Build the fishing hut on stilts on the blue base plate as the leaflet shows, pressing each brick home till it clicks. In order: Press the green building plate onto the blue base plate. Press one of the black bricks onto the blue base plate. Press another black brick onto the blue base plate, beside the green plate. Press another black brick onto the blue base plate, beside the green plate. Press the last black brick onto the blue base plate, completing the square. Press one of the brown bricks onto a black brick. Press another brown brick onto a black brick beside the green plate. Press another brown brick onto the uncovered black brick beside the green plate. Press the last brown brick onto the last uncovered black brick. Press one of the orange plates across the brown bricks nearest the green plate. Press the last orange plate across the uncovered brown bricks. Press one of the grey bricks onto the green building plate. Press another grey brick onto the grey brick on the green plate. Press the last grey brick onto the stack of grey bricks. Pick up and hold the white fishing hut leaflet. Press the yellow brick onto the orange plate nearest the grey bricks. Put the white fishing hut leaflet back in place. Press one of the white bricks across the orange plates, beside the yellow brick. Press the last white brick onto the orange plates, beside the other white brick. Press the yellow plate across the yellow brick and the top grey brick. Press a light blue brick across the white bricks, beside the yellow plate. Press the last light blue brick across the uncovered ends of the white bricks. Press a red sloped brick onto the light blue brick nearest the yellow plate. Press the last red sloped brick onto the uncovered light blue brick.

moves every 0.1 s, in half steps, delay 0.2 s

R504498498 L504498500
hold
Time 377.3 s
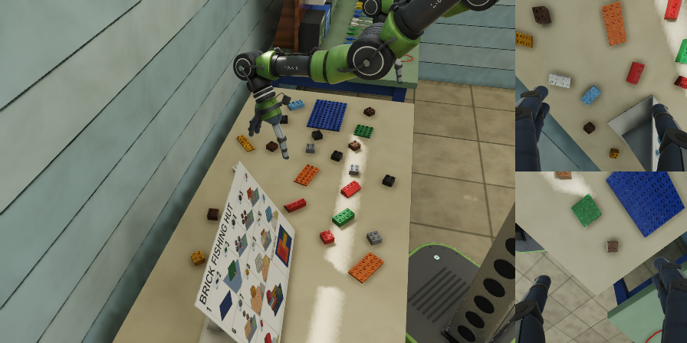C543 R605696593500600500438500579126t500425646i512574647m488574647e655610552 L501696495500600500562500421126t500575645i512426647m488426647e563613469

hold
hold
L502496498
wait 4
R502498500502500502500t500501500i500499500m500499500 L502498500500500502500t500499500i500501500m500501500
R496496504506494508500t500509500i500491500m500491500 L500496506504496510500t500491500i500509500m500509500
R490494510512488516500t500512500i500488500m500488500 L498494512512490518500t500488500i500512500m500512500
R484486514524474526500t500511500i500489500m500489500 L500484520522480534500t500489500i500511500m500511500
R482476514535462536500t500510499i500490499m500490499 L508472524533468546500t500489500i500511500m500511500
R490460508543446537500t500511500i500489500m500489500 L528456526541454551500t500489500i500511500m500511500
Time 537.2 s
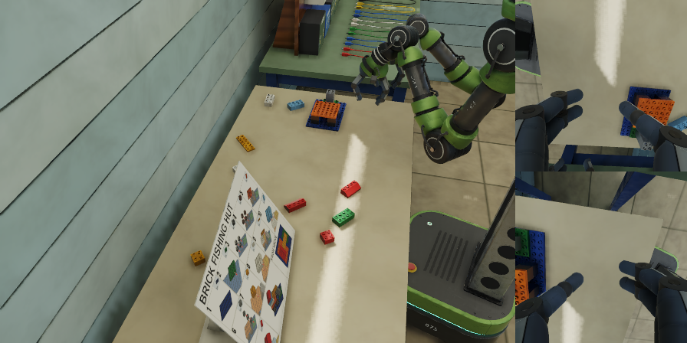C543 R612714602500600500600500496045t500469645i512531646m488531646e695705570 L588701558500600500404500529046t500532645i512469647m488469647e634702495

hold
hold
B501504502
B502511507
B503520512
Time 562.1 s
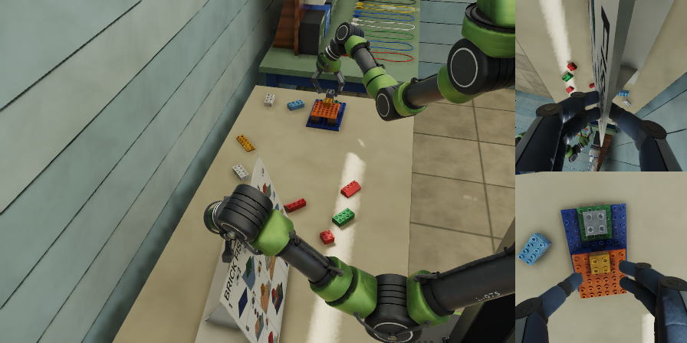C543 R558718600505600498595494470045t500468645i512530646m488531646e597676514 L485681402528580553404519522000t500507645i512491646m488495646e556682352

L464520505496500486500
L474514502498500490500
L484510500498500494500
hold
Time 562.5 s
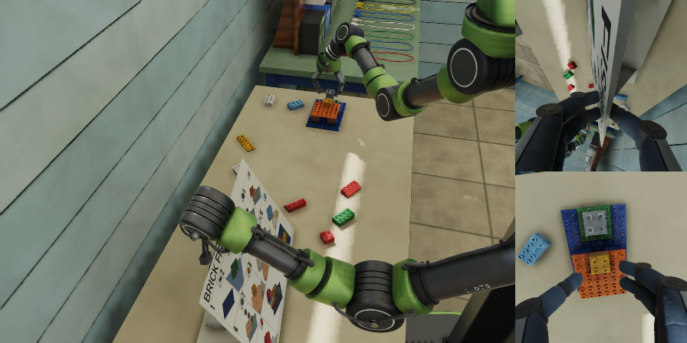C543 R558718600505600498595494470045t500468645i512530646m488531646e598676514 L477685403537578551407530521000t500508645i512491646m488495646e549675354

L500502498
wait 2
L502502498t500491496i500508496m500509495
Lt500499500i500501500m500501500
Lt500501500i500498500m500498500
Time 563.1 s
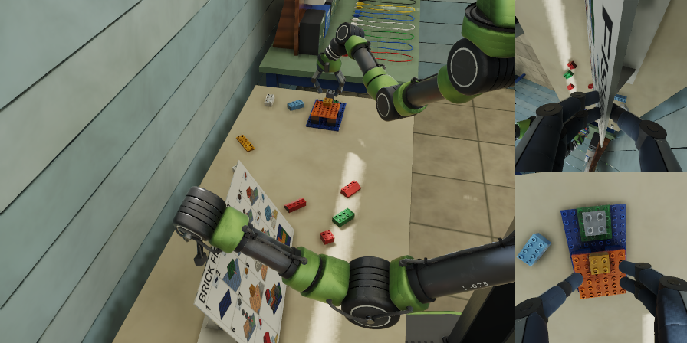C543 R559718600505600498595494470045t500468645i512530646m488531646e598676514 L476686404537578551407531521000t500508645i512491646m488495646e548673354

L504500498t500502500i500497500m500497500
Lt500503500i500496500m500496500
Lt500508500i500492500m500490500
Lt500517500i500486501m500483501
Lt500514500i500489501
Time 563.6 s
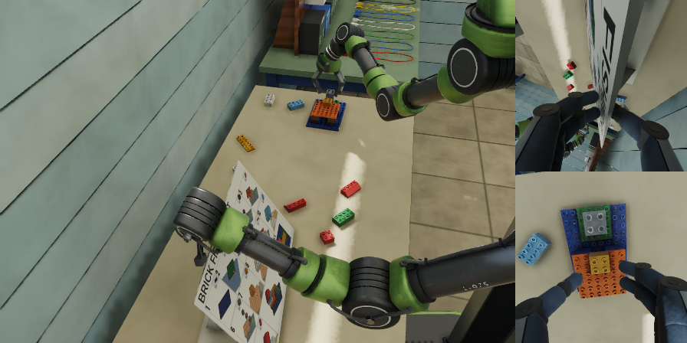C543 R558718600505600498595494470045t500468645i512530646m488531646e597676514 L476686404537578551407531521005t500511645i512487646m488491646e548674354

hold
hold
hold
hold
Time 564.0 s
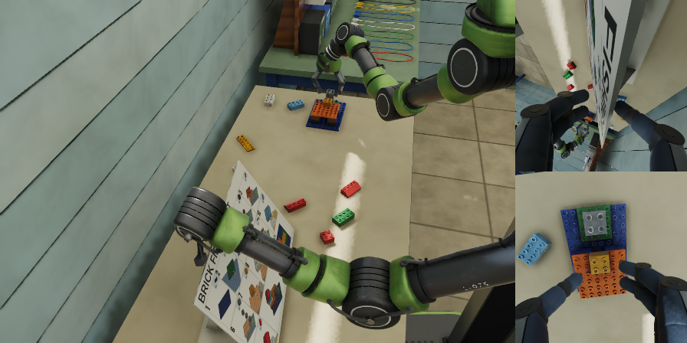C543 R558718600505600498595494470045t500468645i512530646m488531646e597676514 L476686404537578551407531521034t500526645i512475647m488475647e548674354

L500494498
L496486500
L490476500
L484466502
L480460502
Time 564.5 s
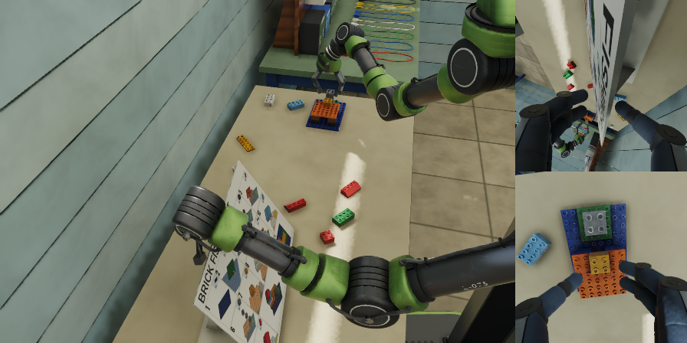C543 R558718600505600498595494470045t500468645i512530646m488531646e597676514 L475684404537578551407531521035t500527645i512475647m488475647e547672354

L476454502
L480458500
L484464500
L490476500
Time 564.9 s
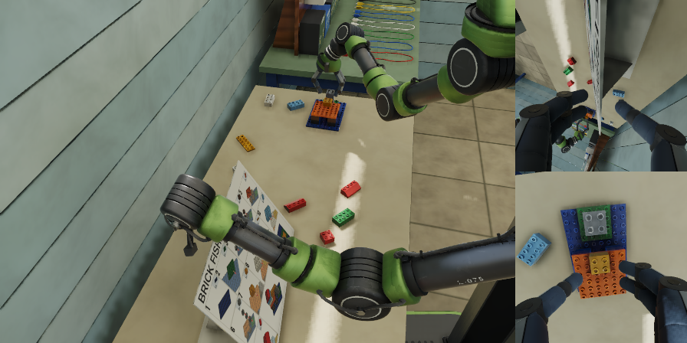C543 R558718600505600498595494470045t500468645i512530646m488531646e597676514 L471677405537578551407531521035t500527645i512475647m488475647e542666355

hold
hold
hold
hold
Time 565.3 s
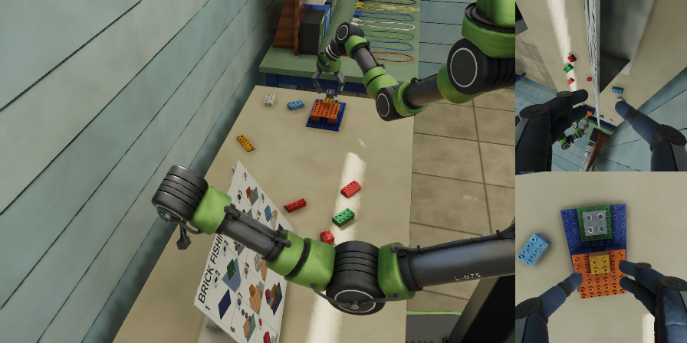C543 R558718600505600498595494470045t500468645i512530646m488531646e598676514 L469674405537578551407531521035t500527645i512475647m488475647e540664355

hold
L504498496
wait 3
R490498492 L504484498
R476500484500498502500 L510474494498500500500
R452504473500496502500 L540480481494500504500
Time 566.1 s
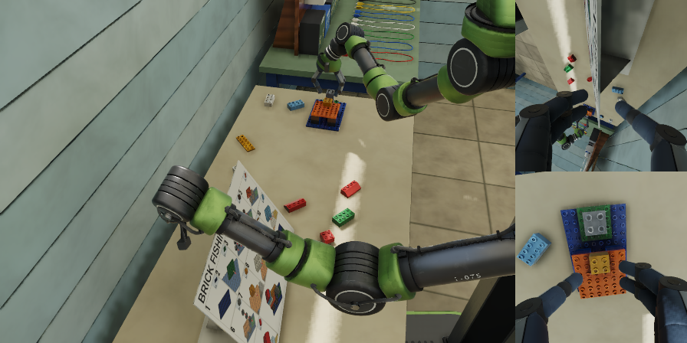C543 R558718600505600498595494470045t500468645i512530646m488531646e597677514 L469673405537578551407531521035t500527645i512475647m488475647e540664355

R431510461500494504500 L572502469486498506500
R411514447502494504500 L601530457478496512500
R401516441502492506500 L615548452470494516500
R401516443502492506500 L621560450462494521500
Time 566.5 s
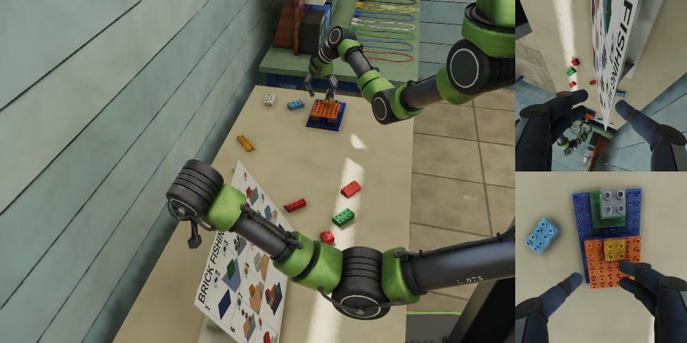C543 R547720594504600498596496473045t500468645i512530646m488531646e593679510 L479673400533583546406528518035t500527645i512475647m488475647e546671355

R409514447502492504500 L621564450458494523500
R423512455 L621566452456492525500
R439510465500496502500 L621566452458492525500
R458506475500498504500 L613564454462492525500
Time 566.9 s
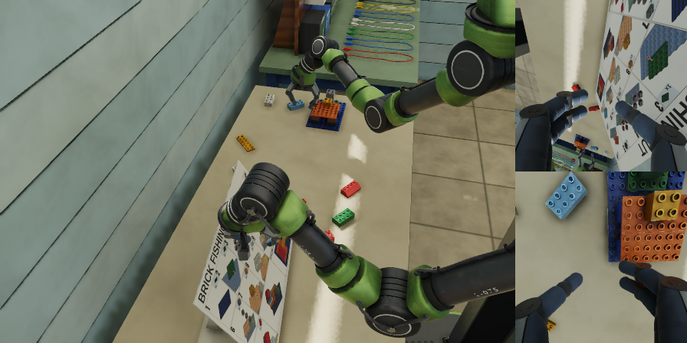C543 R530723584502600500597498477045t500468645i512530646m488531646e587681505 L500684391519595526402517507035t500527645i512475647m488475647e566688356

R474504482 L603560457466494520500
R486500490 L585554463472496516500
L566548471480496512500
R500498498 L540540481486498508500
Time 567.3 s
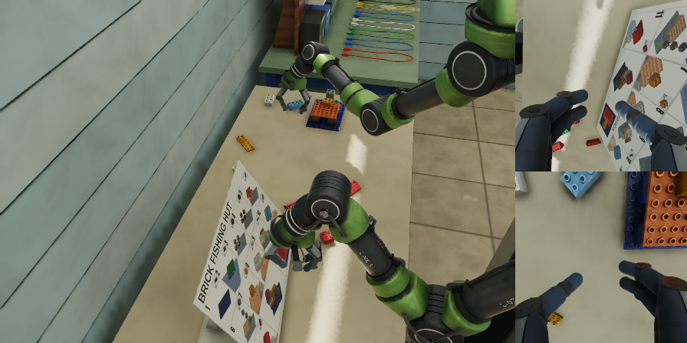C543 R524725581500600500598500478045t500468645i512530646m488531646e585681503 L518695384504600506400504501035t500527645i512475647m488475647e588700353

L520530492492498504500
L508518496
hold
hold
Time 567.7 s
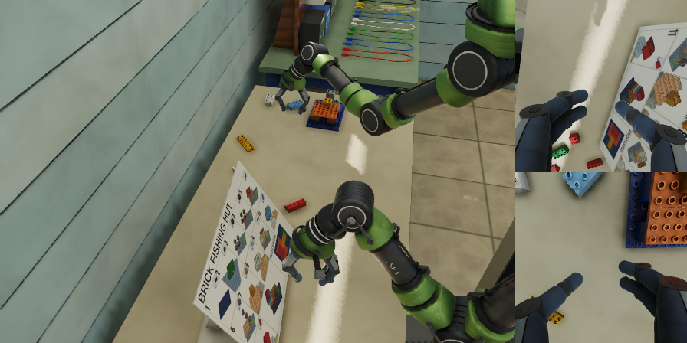C543 R523725581500600500598500478045t500468645i512530646m488531646e585681503 L523702381501600500400501499035t500527645i512475647m488475647e597703350

hold
B500499500
B499494500
B497484500
B495472501
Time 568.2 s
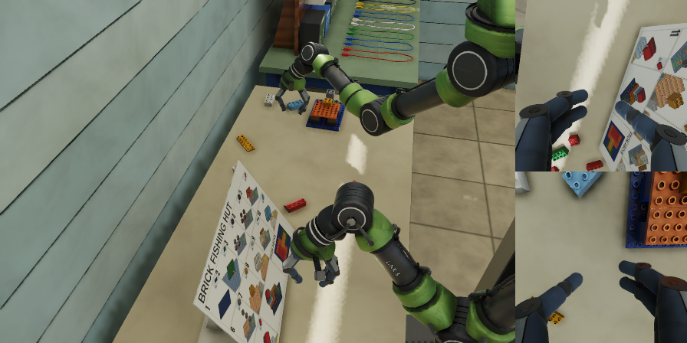C543 R523724581500600500598500478045t500468645i512530646m488531646e585681504 L523702381501600500400501499035t500527645i512475647m488475647e597703350

B494461501
L502498508 B492452501
B491446501
B490443501
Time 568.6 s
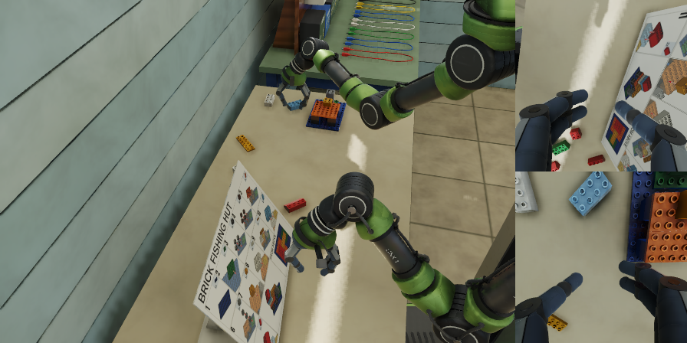C543 R525724593500600500598500478045t500468645i512530646m488531646e587681520 L525702394501600500400501499035t500527645i512475647m488475647e600703366

B490443501
B491445501
B492449501
B493456501
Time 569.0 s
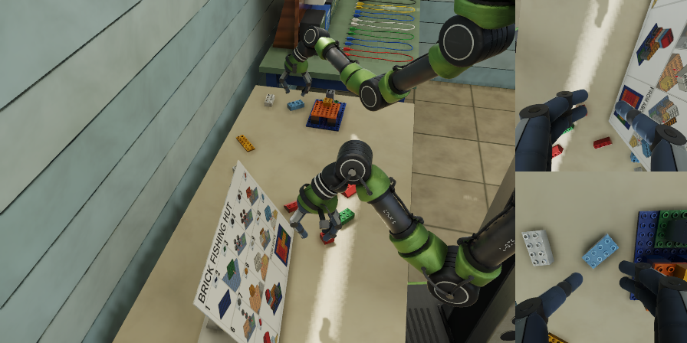C543 R529725618500600500598500479045t500468645i512530646m488531646e591681544 L529702419501600499400501499035t500527645i512475647m488475647e604703390

B494465501
B496476500
B498488500
hold
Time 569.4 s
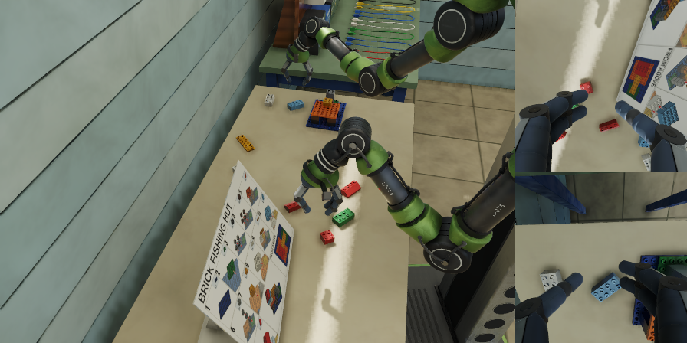C543 R531725636500600499598500479045t500468645i512530646m488531646e593681559 L532702436501600499400501498035t500527645i512475647m488475647e607703405

hold
hold
hold
hold
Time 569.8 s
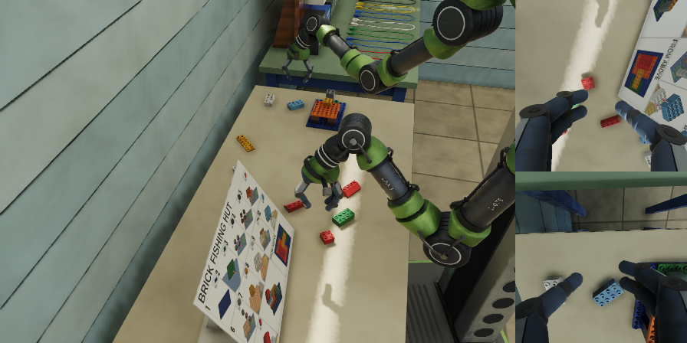C543 R531724636500600500598500479045t500468645i512530646m488531646e593681560 L532702437501600500400501498035t500527645i512475647m488475647e607703406

hold
hold
hold
hold
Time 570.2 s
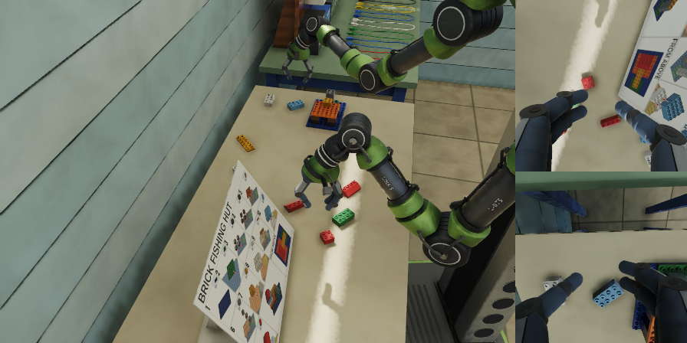C543 R532725637500600500598500479045t500468645i512530646m488531646e593681560 L533702438501600499400501498035t500527645i512475647m488475647e607703406

hold
hold
R488498494
R468500486
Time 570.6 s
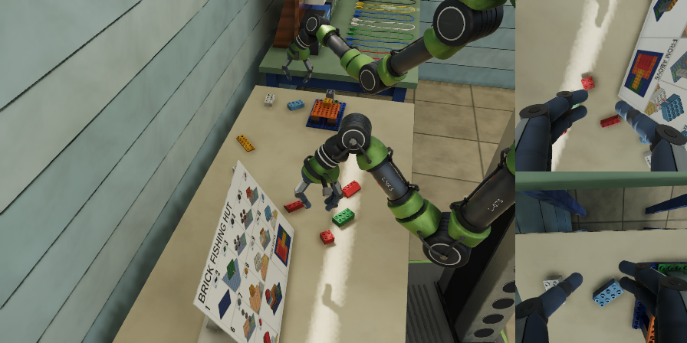C543 R531725637500600500598500479045t500468645i512530646m488531646e593681560 L532702437501600500400501498035t500527645i512475647m488475647e607703406

R434506473
R407512465
R389516458
R389520458
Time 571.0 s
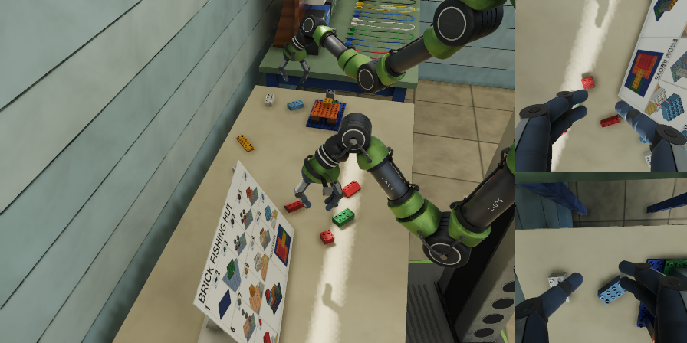C543 R524726634500600499598500479045t500468645i512530646m488531646e588679559 L533702437501600500400501498035t500527645i512475647m488475647e607703406

R405528463
R430532473
R462532483
R484528490
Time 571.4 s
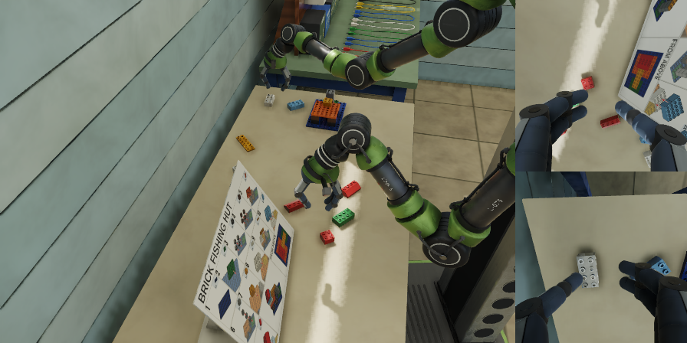C543 R505730627501600499598499479045t500468645i512530646m488531646e579673559 L532702437501600500400501498035t500527645i512475647m488475647e607703406

hold
R502506498
hold
hold
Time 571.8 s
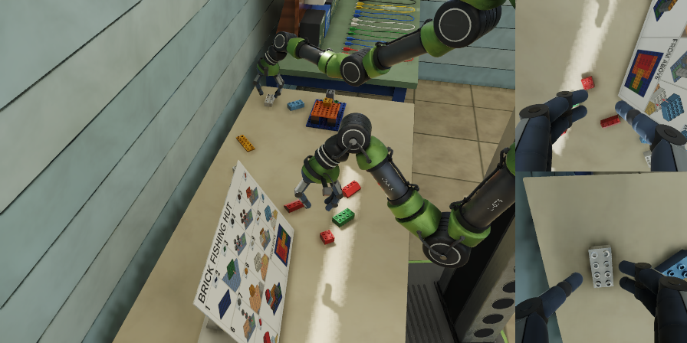C543 R502735626500600500598500479045t500468645i512530646m488531646e577672559 L533702437501600500400501498035t500527645i512475647m488475647e607703406

hold
R504510500502500500500
R504522500
R504528498
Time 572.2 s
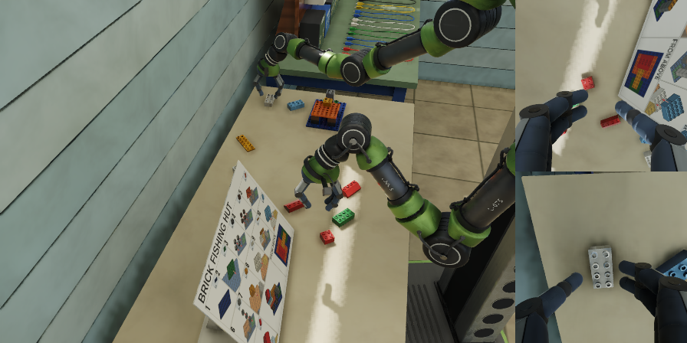C543 R502736626500600500598500479045t500468645i512530646m488531646e577672559 L532702437501600500400501498035t500527645i512475647m488475647e607703406

R502522498
R502512498
hold
hold
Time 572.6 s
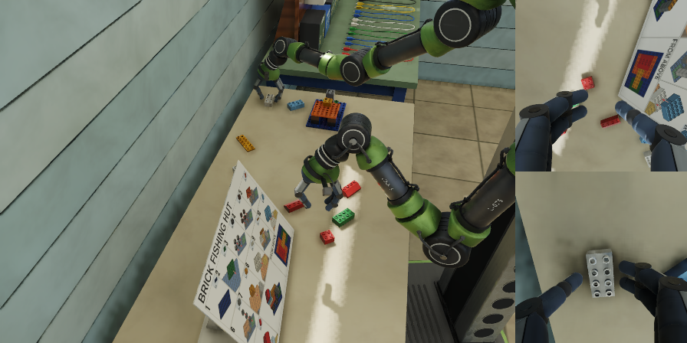C543 R502740626500600500598500479045t500468645i512530646m488531646e577671559 L532702437501600500400501498035t500527645i512475647m488475647e607703406

hold
Rt500508500i500492500m500492500
Rt500511500i500489500m500489500
Rt500511500i500489500m500489500
Rt500505499i500496499m500496499
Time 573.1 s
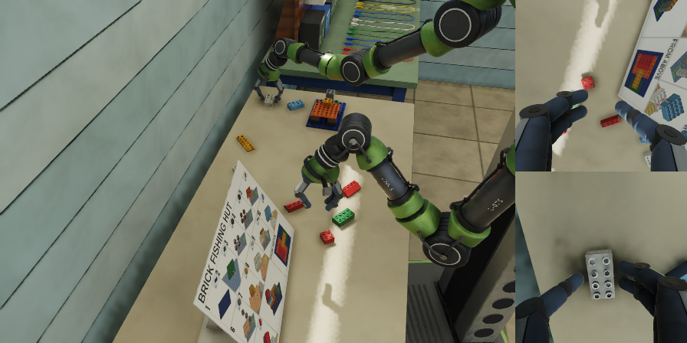C543 R502741626500600500598500479034t500474645i512525646m488525646e577671559 L532702437501600500400501498035t500527645i512475647m488475647e607703406

Rt500512495i500491497m500491497
Rt500520491i500485494m500485494
R502488498t500521491i500484494m500484494
R502474498t500520492i500482494m500482494
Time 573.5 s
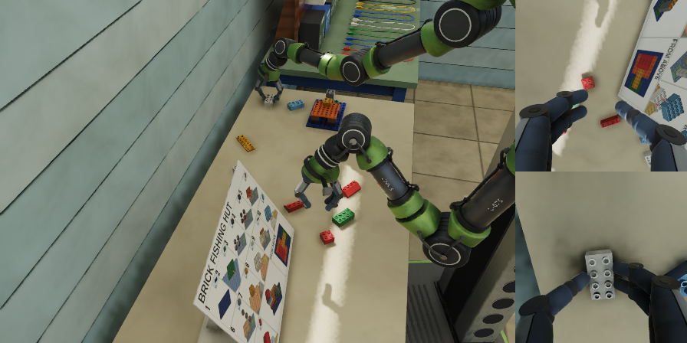C543 R502741626500600500598500479026t500479644i512522646m488522646e577671559 L532702437501600500400501498035t500527645i512475647m488475647e607703406

R516456488
R542440467
R571436445500502498500
R595442427498504496500
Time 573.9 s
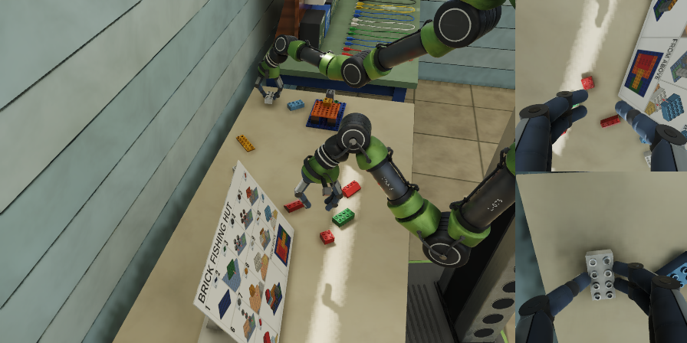C543 R504734624500600501598500479025t500479644i512522646m488522646e580676556 L532702437501600500400501498035t500527645i512475647m488475647e607703406

R611452416498506496500
R615458410498506496500
R617462410498506494500
R615462410498506494500
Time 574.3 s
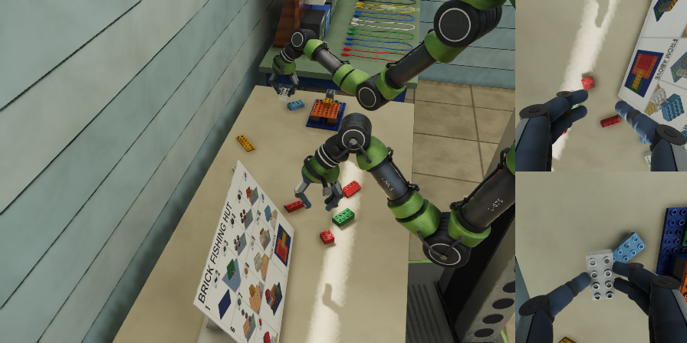C543 R522725611501600501597499476025t500479644i512522646m488522646e594691543 L533702437501600500400501498035t500527645i512475647m488475647e607703406

R613468412
R607476416498504496500
R591494431496504496500
R567518449
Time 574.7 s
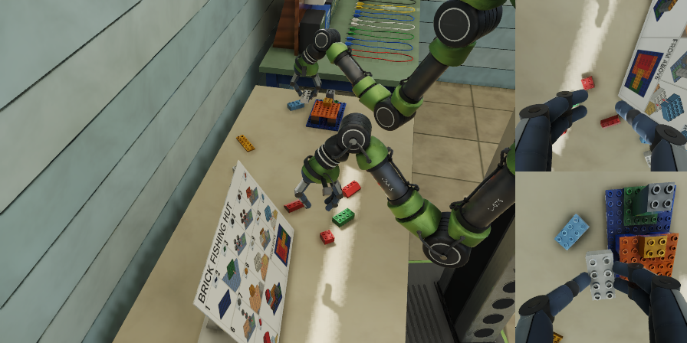C543 R542719596503600500596497473025t500479644i512522646m488522646e606700530 L532702437501600500400501498035t500527645i512475647m488475647e607703406

R540534469498502496500
R518538484
R506526494
R504514498
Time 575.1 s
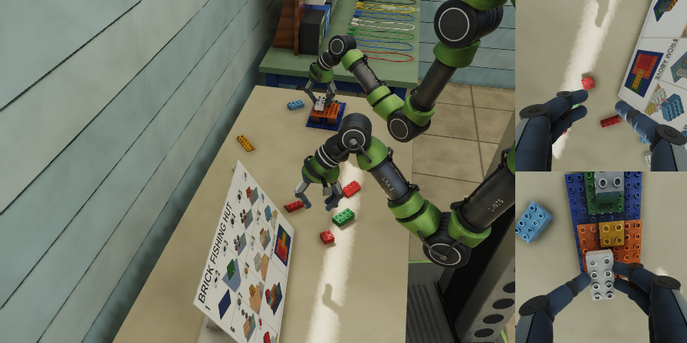C543 R551724589504600499596495472025t500479644i512522646m488522646e613703522 L533702437501600500400501498035t500527645i512475647m488475647e607702406

hold
hold
hold
R502498500
R502498504498502498500
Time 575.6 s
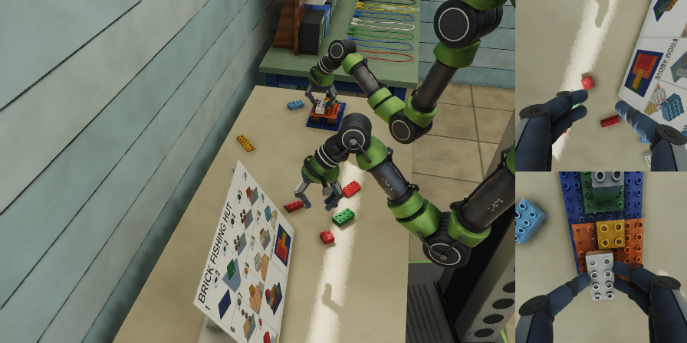C543 R551726589505600499596495472025t500479644i512522646m488522646e614703522 L532702437501600500400501498035t500527645i512475647m488475647e607703406

R502502504
R502506502
R504508498
R506506496
R504502498
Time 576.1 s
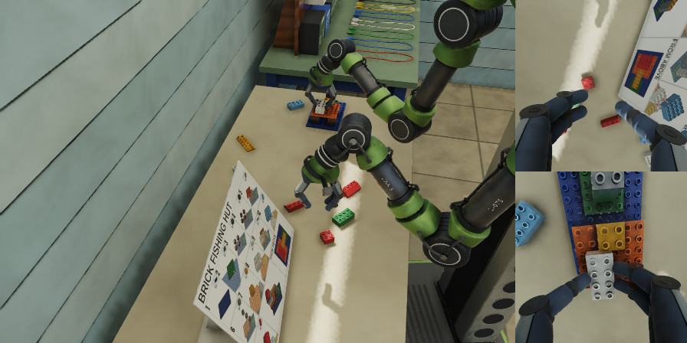C543 R551727590506600498595494471025t500479644i512522646m488522646e613703522 L532702437501600500400501498035t500527645i512475647m488475647e607703406

R504500502
R500500502
R498500502
R496500498
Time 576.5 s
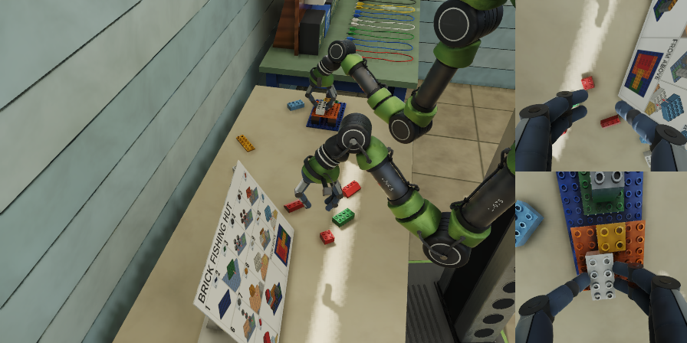C543 R551727590506600498595494471025t500479644i512522646m488522646e613703522 L533702437501600500400501498035t500527645i512475647m488475647e607702406

Rt500519493i500482493
R500500494
R502500494
R504502494
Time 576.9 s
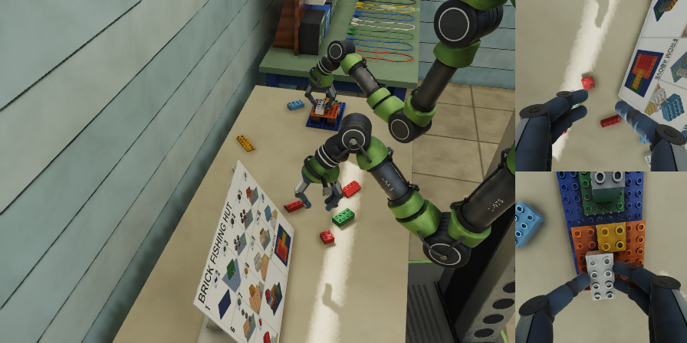C543 R551727590506600498595494471025t500479644i512522646m488522646e613703522 L533702437501600500400501498035t500527645i512475647m488475647e607702406

R504506498
R504514498
R502524498
R502530498
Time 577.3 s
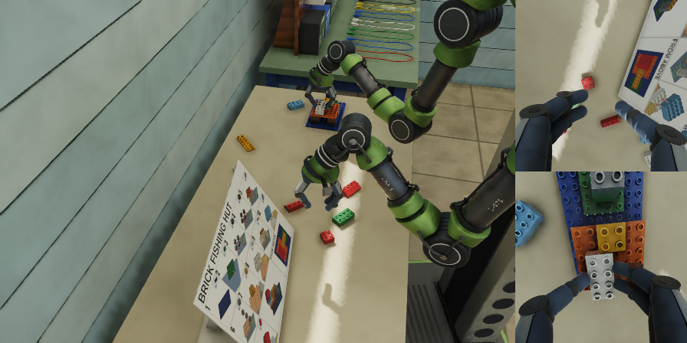C543 R551728590506600498595494471025t500479644i512521646m488522646e614703522 L532702437501600500400501498035t500527645i512475647m488475647e607702406

R502534498t500520492i500483495m500483495
R502530498
hold
R504528498
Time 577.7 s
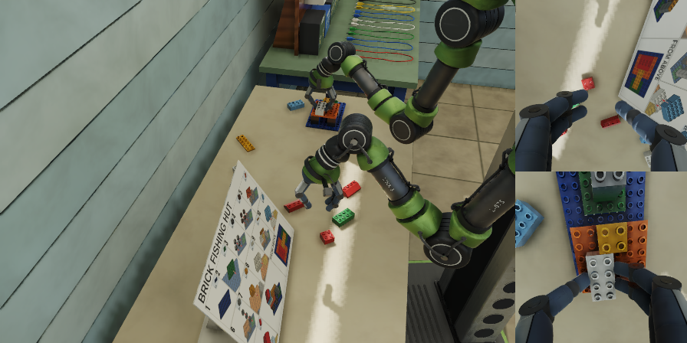C543 R551729590505600499595495471025t500480643i512522645m488522646e614703522 L533702437501600500400501498035t500527645i512475647m488475647e607702406

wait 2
R504512498t500510497i500491498m500491498
R504498498t500500501i500499500m500499500
R504496498t500499500i500501500m500501500
R504494498t500498500i500503500m500503500
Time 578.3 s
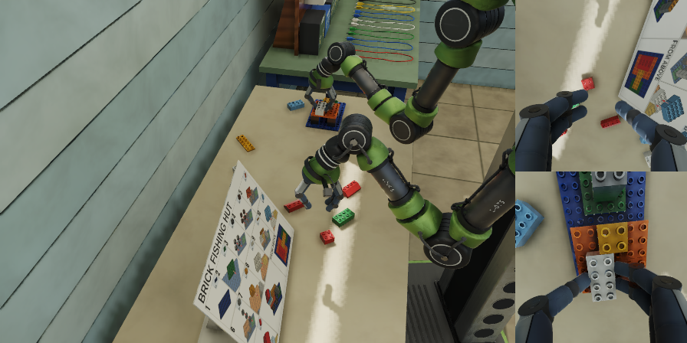C543 R551729590506600499595494471027t500479643i512523646m488523646e614703522 L533702437501600500400501498035t500527645i512475647m488475647e607703406

R504484498t500497500i500503500m500503500
R504472498t500494500i500505500m500506500
R502456498t500492501i500505500
R502450498
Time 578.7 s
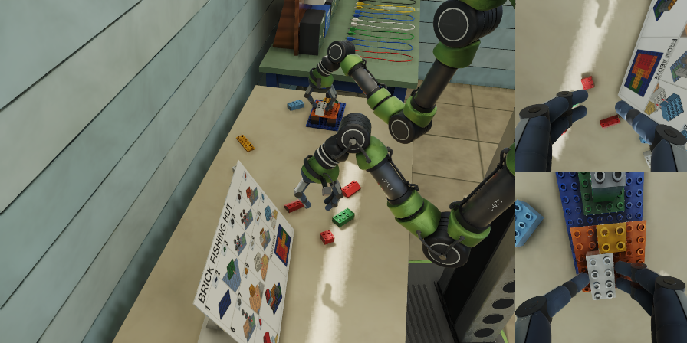C543 R551727590506600498595494471034t500475643i512527646m488527646e613703522 L532702437501600500400501498035t500527645i512475647m488475647e606703406

R500456498t500496501
R500466498t500498501
R502482498t500499501
Ri500501501
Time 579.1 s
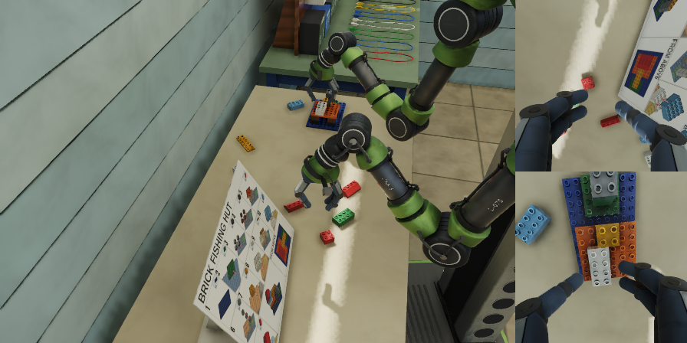C543 R551719590506600498595494471044t500469645i512530646m488530646e611702525 L532702437501600500400501498035t500527645i512475647m488475647e607702406

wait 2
Rm500501500
Rt500494502i500506501m500507502
Rt500483503i500518503m500518503
Rt500468502i500534501m500532502
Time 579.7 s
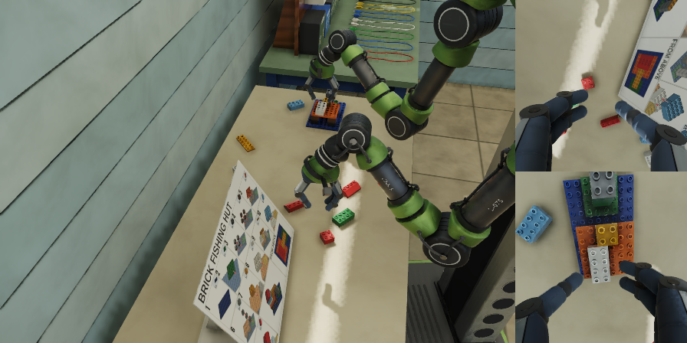C543 R551718590506600498595494471048t500467646i512532647m488532647e611702525 L532702437501600500400501498035t500527645i512475647m488475647e607702406

Rt500467499i500534498m500532499
Ri500522498
Rt500486497i500513497m500514497
hold
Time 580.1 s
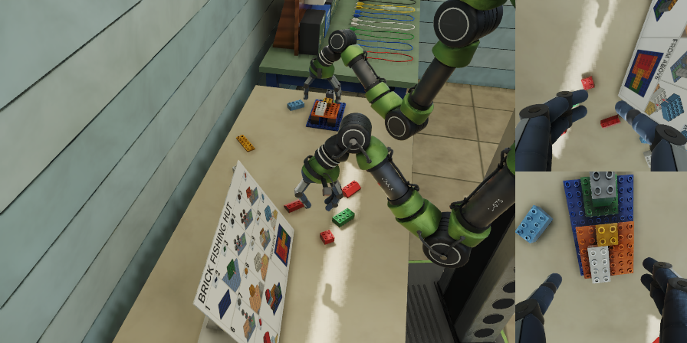C543 R551718590506600498595494471118t500432647i512568648m488566648e611702525 L532702437501600500400501498035t500527645i512475647m488475647e607703406

Ri500503499
R500498498t500504500i500496500m500496500
R496498494t500512500i500488500m500488500
R490498488500498500500t500512500i500488500
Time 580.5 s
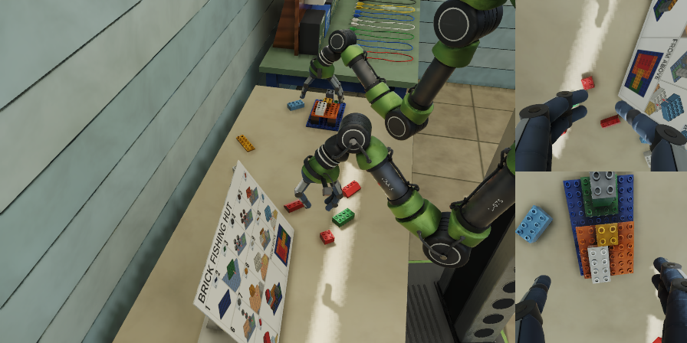C543 R551718590506600498595494471126t500426646i512573647m488572647e611702525 L532702437501600500400501498035t500527645i512475647m488475647e607703406

R488498484500496500500t500511499i500489499m500490499
R486500480500496502500t500511500i500489500m500489500
R478502474500494502500t500511500i500488500m500489500
R469504464500492502500t500512500i500488500m500488500
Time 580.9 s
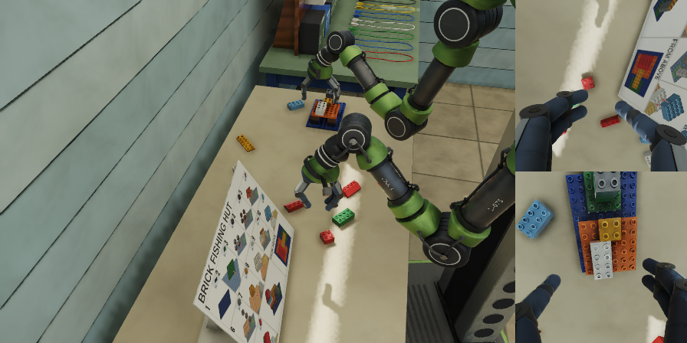C543 R549718588506600498596494473098t500442646i512557647m488557647e611702524 L532702437501600500400501498035t500527645i512475647m488475647e607703406

R463506459500490500500t500511497i500488496m500489497
R461506457500488502500t500511492i500488491m500488492
R457506455500488502500t500513486i500487485m500487486
R453506451500486502500t500513487i500488488m500488487
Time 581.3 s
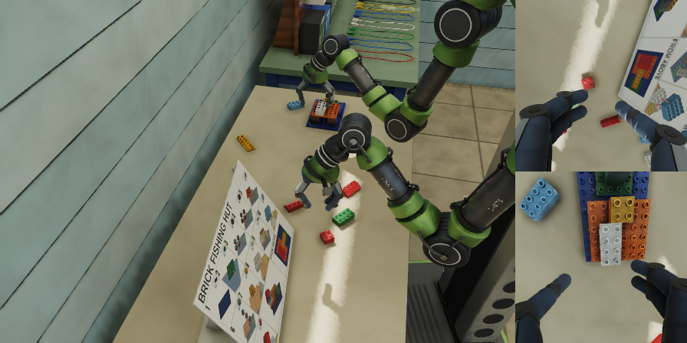C543 R543720581506600499597494478067t500456643i512541643m488542644e610702522 L532702437501600500400501498035t500527645i512475647m488475647e607703406

R453506449500486502500t500512492i500489493m500489492
R453506449500484502500t500511496i500490497m500490496
R453508449500484502500t500509499i500494499m500494499
R451508449498484502500t500506499i500495499m500495499
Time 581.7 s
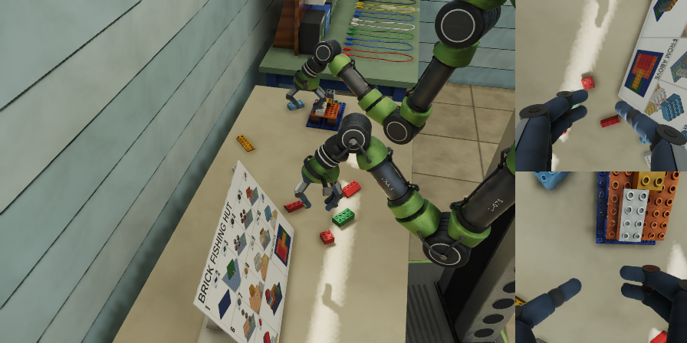C543 R534721572505600499599495487037t500472630i512526631m488527631e608702520 L532702437501600500400501498035t500527645i512475647m488475647e607703406

R451508449498484502500t500505500i500495500m500495500
R451506449498482502500t500501500i500499500m500498500
R453506449500482502500t500504498i500498499m500498499
R451506449500482504500t500501500i500498500m500498500
